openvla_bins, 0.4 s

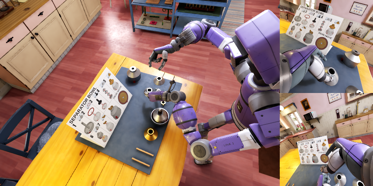R 84 -146 861, -33 93 17, -87 -37 32, 26, tips 15 18 124, 15 75 126, 7 44 74, -10 40 66. L 75 -12 1037, -16 -26 95, 96 -28 9, 37, tips 15 -11 124, 15 -83 126, 6 -44 74, -10 -40 66. Base. Camera 1874, -8 -54 -84

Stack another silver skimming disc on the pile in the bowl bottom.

128 128 128 128 128 128 69 128 128 128 128 128 128 128 128 128 128 128 128 126 127 144 128 127 126 80 128 124 128 128 131 128 128 128 128 128 128 128 128 128 128
